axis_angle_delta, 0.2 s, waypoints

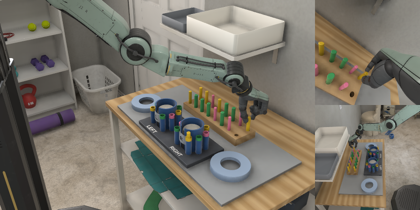R 790 -27 106, 0 0 -100, 93 36 0, 6, tips 20 38 149, 21 75 150, 8 52 90, -13 48 80. Base. Camera 259 -1115 857, 13 85 -51, 98 -17 -4

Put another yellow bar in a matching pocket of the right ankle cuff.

position: 0.0 0.0 0.1; rotation: -0.58 -0.68 -0.45 0.1; gripper: 0.8; thumb: 0.0 0.0 0.0; index: 0.0 0.0 0.0; middle: 0.0 0.0 0.1; ring: 0.0 0.0 0.1
base: 0.1 0.0 0.0
